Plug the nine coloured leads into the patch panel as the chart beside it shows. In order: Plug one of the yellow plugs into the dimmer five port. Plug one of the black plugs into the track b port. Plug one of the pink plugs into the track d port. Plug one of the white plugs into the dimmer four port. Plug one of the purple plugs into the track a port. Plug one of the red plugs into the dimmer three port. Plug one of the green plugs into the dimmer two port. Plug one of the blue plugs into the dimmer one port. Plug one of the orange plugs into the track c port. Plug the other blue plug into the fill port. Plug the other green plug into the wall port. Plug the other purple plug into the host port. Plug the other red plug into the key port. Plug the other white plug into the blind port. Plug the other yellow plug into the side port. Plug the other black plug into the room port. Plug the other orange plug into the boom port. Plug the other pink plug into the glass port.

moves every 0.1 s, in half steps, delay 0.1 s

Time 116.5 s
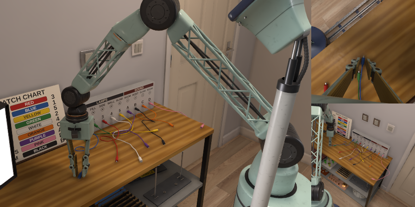C525 R421704505500599488400501505025e501534502

hold
R500500500500500500475
hold
hold
hold
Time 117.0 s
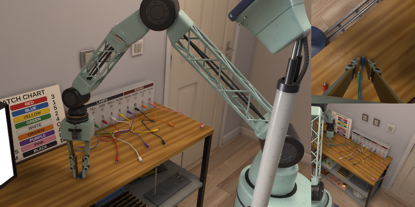C525 R422704506500599488400500505016e501533502

hold
hold
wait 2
R500476500
R502450504500504500500
R509422524500526500500
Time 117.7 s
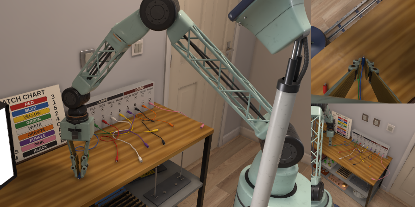C525 R422701506500599488400500505012e503531502

R516414552500552500500
R526426578498576499500
R533452595498588499500
R535474602501592498500
R534476604501592498500
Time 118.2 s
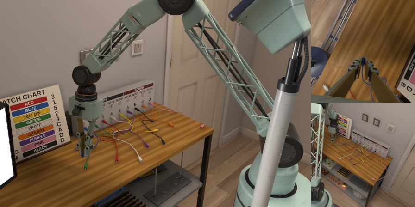C525 R428683526491599490425500567012e519519511

R534478601502590497500
R533478598502588497500
R533480595504586498500
R530482596504584498500
R526482595504582498500
